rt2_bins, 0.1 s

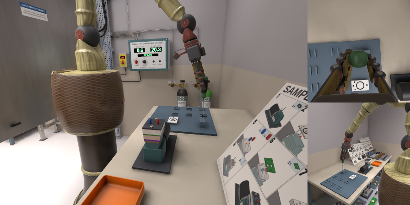R 630 -190 208, 28 -8 -96, -23 -97 1, 30. Camera 426 -908 336, -4 96 -28, 100 3 -3

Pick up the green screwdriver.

0 128 128 126 128 128 128 254
